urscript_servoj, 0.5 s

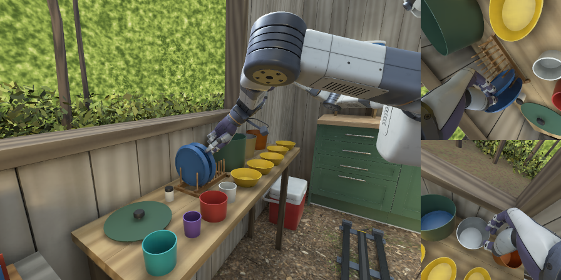R joints 77 52 -51 91 72 -80 37, 638 -281 285, 0 26 -97, 100 0 0, 20, tips 15 29 125, 24 65 126, 6 64 125, -10 40 67, -21 39 60. L joints 107 36 -117 104 56 -68 -6, 624 220 155, 43 74 -52, -48 68 56, 0, tips 15 -39 125, 24 -53 126, 6 -54 126, -10 -41 66, -21 -39 60. Torso joints 656. Base. Camera 226 785 362, 55 -80 -24, -82 -57 0
servoj([1.3454, 0.9124, -0.8887, 1.5828, 1.2585, -1.4002, 0.6427]) # right
rq_move(201) # right
set_thumb([0.015, 0.029, 0.125]) # right
set_index([0.024, 0.065, 0.126]) # right
set_middle([0.006, 0.064, 0.125]) # right
set_ring([-0.010, 0.040, 0.067]) # right
set_little([-0.021, 0.039, 0.060]) # right
servoj([1.8596, 0.6209, -2.0439, 1.8076, 0.9723, -1.1922, -0.1064]) # left
rq_move(255) # left
set_thumb([0.015, -0.039, 0.125]) # left
set_index([0.024, -0.053, 0.126]) # left
set_middle([0.006, -0.054, 0.126]) # left
set_ring([-0.010, -0.041, 0.066]) # left
set_little([-0.021, -0.039, 0.060]) # left
set_torso([0.656])
set_base([0.000, 0.000, 0.0000])

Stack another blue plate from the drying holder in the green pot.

rq_move(202) # right
set_index([0.024, 0.064, 0.125]) # right
set_middle([0.006, 0.064, 0.126]) # right
set_ring([-0.010, 0.041, 0.066]) # right
set_little([-0.022, 0.039, 0.060]) # right
servoj([1.9681, 0.6246, -2.0020, 1.7995, 1.1127, -1.2405, -0.1910]) # left
set_thumb([0.016, -0.053, 0.120]) # left
set_index([0.022, -0.045, 0.123]) # left
set_middle([0.006, -0.046, 0.122]) # left
set_ring([-0.010, -0.041, 0.061]) # left
set_little([-0.020, -0.039, 0.055]) # left
set_base([0.000, 0.000, 0.0001])
